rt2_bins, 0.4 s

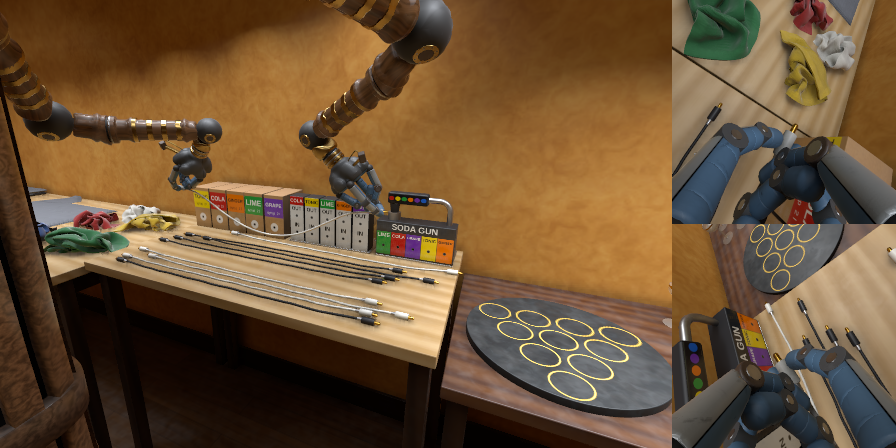R 687 -336 190, 14 -67 -73, -15 71 -68, 0, tips 0 21 142, 15 1 178, 0 -24 107, -14 0 178. L 686 435 197, 11 68 -73, 12 72 69, 0, tips 0 -21 146, 13 -2 177, 0 23 110, -16 1 178. Base. Camera -224 -607 429, 87 39 -29, 41 -91 1

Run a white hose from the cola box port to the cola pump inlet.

0 111 193 153 134 128 202 255 128 128 128 128 128 128 128 128 128 128 128 128 111 117 146 121 128 58 255 128 128 128 128 128 128 128 128 128 128 128 128 128 128 128
